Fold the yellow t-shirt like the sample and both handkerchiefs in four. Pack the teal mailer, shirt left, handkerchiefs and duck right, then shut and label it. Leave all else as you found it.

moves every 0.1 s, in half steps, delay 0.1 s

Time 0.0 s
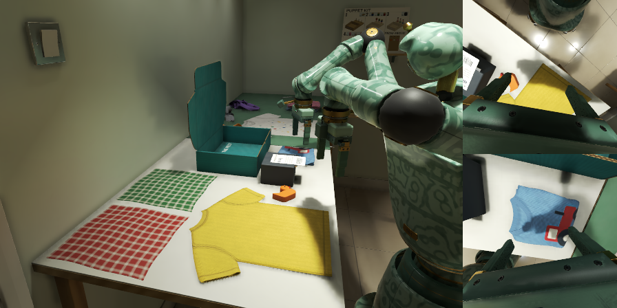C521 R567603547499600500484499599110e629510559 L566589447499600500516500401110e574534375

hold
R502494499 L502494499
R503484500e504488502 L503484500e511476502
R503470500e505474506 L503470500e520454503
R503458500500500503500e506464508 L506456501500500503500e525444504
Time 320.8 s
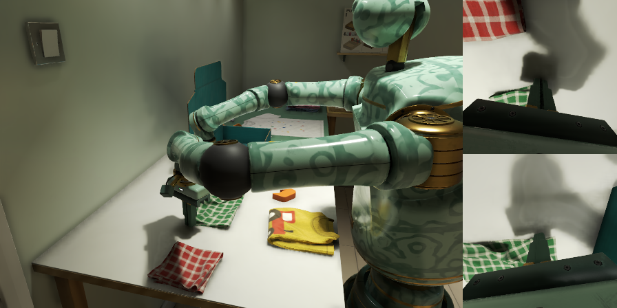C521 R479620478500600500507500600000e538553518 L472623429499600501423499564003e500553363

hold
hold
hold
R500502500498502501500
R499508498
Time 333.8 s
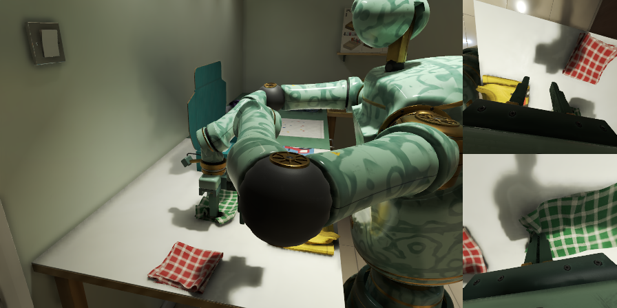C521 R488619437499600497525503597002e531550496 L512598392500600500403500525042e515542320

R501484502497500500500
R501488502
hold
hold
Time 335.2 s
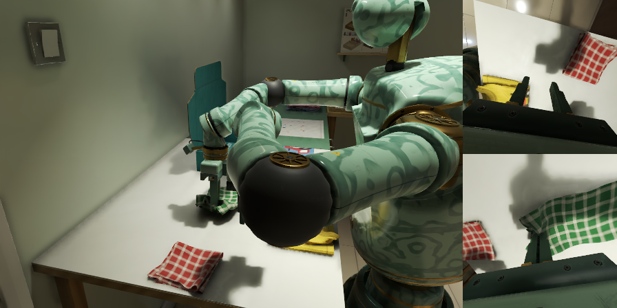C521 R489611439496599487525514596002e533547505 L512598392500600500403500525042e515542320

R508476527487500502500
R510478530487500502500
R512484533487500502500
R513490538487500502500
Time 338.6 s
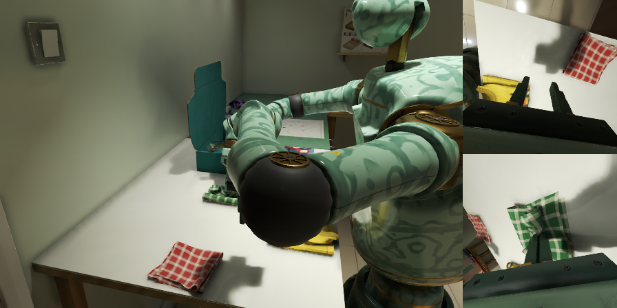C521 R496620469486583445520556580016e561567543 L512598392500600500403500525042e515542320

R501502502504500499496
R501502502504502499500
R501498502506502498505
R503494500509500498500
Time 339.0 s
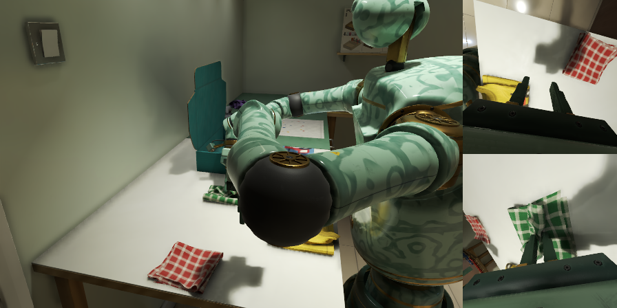C521 R496620469487585448521553582017e561566542 L512598392500600500403500525042e515542320

R501492502510500497503
R501486502513500498500
R501482502516500495500
R499478498521500494500
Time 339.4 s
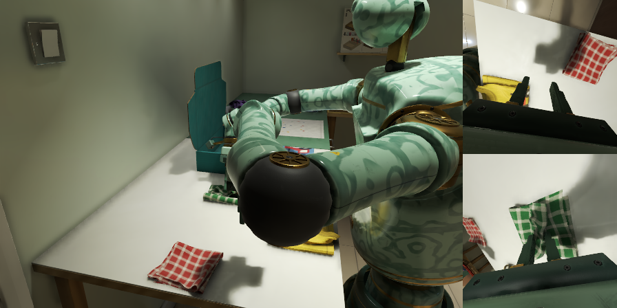C521 R497617469489590458523543587020e557562541 L512598392500600500403500525042e515542320

R498476497525500494495
R500476493528500494497
R497476490528500494492
R496480485528500494500
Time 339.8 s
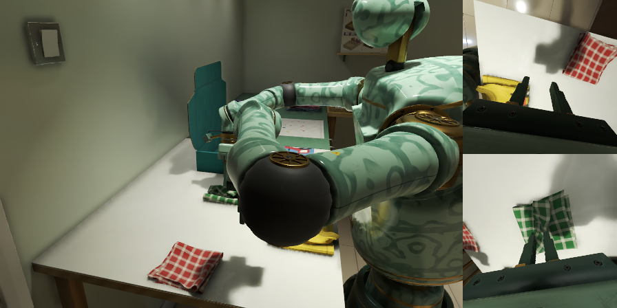C521 R496612467494597476524524594012e550554535 L512598392500600500403500525042e515542320

R496482481525500494492
R496486481521500494500
R497488482515500496500
R498492487510500497500
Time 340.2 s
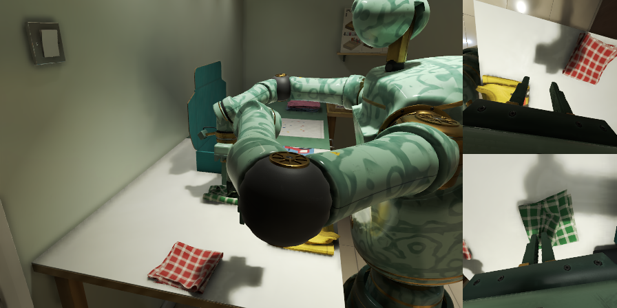C521 R495610464497599489525512596008e543547526 L512598392500600500403500525042e515542320

R498494491507500500500
hold
hold
hold
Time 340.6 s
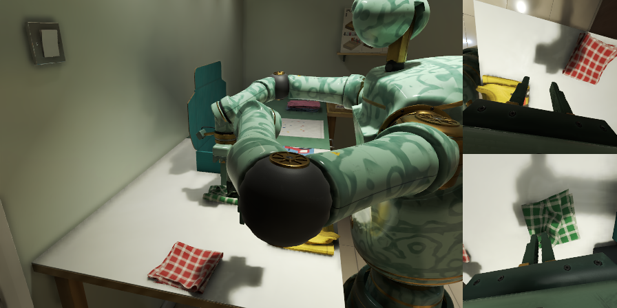C521 R495610463497600492525508596008e541546524 L512598392500600500403500525042e515542320

R499500498502500499500
R499504496503500498500
R498508491506500498500
R498514491509500498500
R498518491509498498500
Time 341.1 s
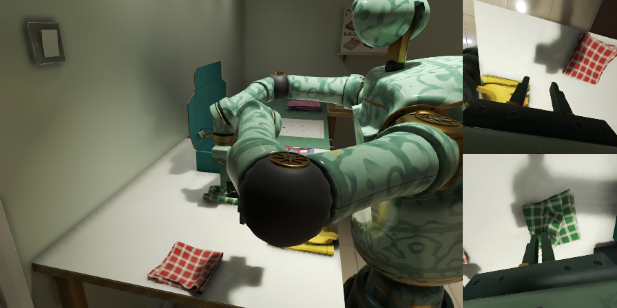C521 R495611461499600495525505597008e539546520 L512598392500600500403500525042e515542320

R500522493509498498500
R500526493507500500500
R499528496504500499500
R500522497
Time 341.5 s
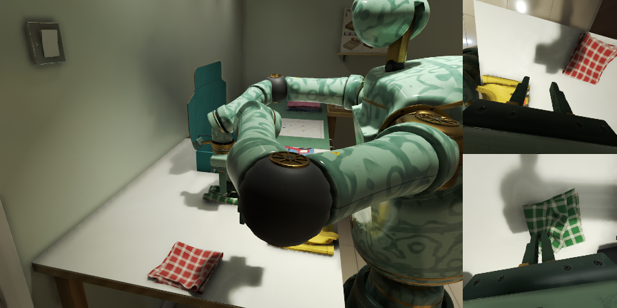C521 R494616460500600501525499597008e537548516 L512598392500600500403500525042e515542320

R500514500
R500508500500500500497
hold
R502500499500500500508
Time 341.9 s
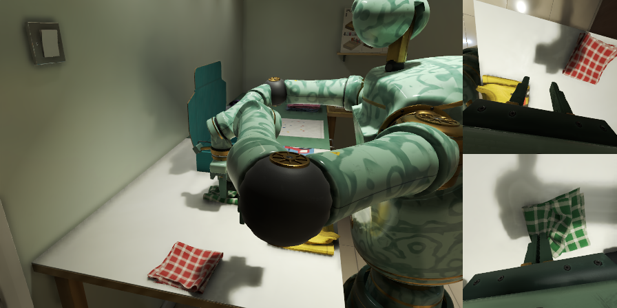C521 R494619460501600501525499597000e537550515 L512598392500600500403500525042e515542320

hold
hold
R501498502
hold
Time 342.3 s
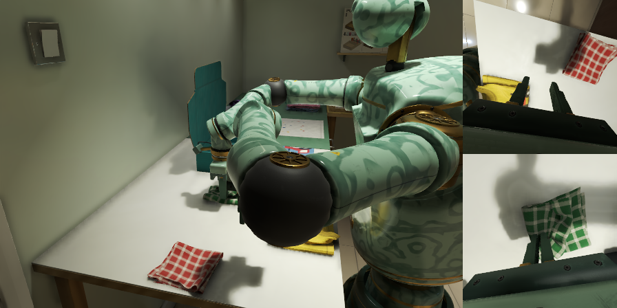C521 R494619460501600501525499597006e537550516 L512598392500600500403500525042e515542320

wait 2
R502502499
R502510499501502502500
R502514499
R502510499
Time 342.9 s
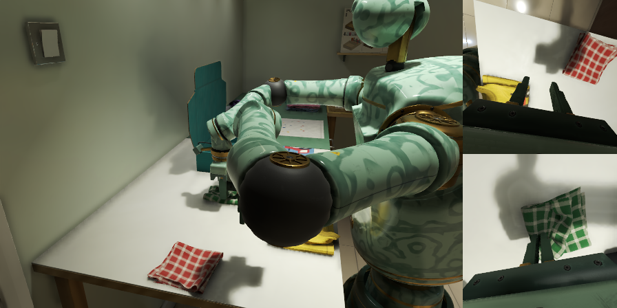C521 R494621460500600502525498597006e537551515 L512598392500600500403500525042e515542320

hold
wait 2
R500500500
R500502500
hold
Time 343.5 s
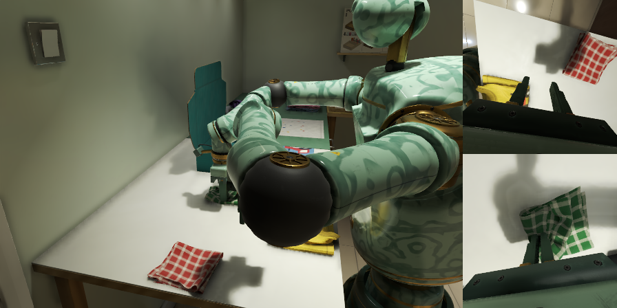C521 R494622460500600502525498597006e537551515 L512598392500600500403500525042e515542320

R501502502500500500507
R504502505
R503502508500500500510
R504502509
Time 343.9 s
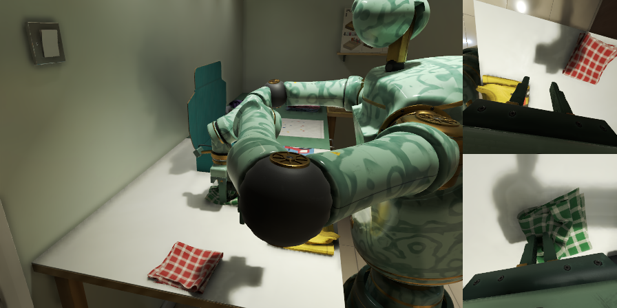C521 R494622460500600502525498597020e537551516 L512598392500600500403500525042e515542320

R504502509500500500507
R503502510
R503504508500500500508
R503502508
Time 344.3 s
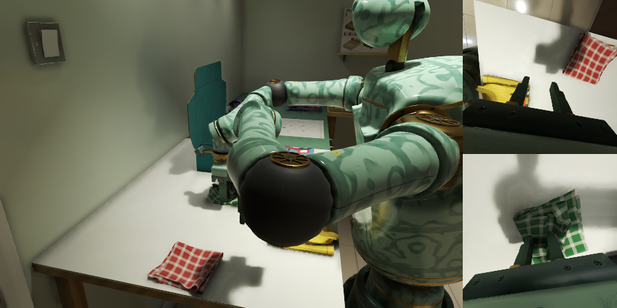C521 R495622462500600501525499597035e538551518 L512598392500600500403500525042e515542320

R504502509502500499507
R503504510
R504504509500500500508
R504502509
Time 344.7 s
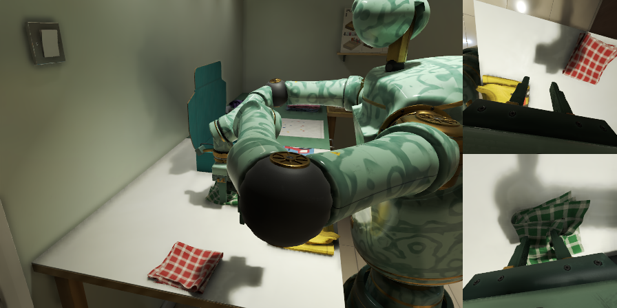C521 R495622464500600502525498597050e539551519 L512598392500600500403500525042e515542320

R504502509502500499507
R503504510502500499500
R504504509502500499507
R506502511
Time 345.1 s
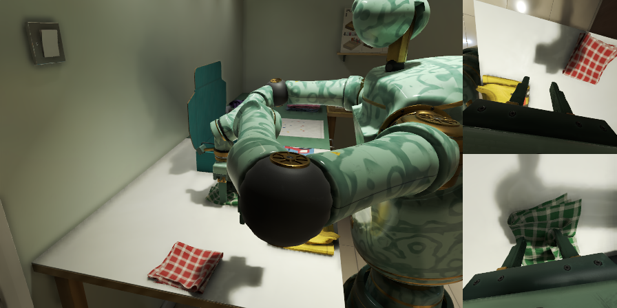C521 R496622465500600501525499597064e540551521 L512598392500600500403500525042e515542320

R503502510502500499508
R503504510
R504504509500500500507
R504502509
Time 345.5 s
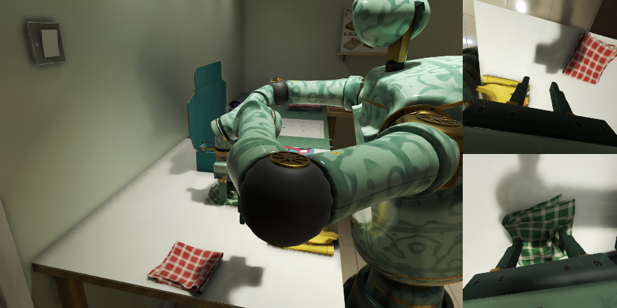C521 R496622467500600501525499597079e541551522 L512598392500600500403500525042e515542320

R504502509502500499507
R503502510
R503504510502500499507
R503504510
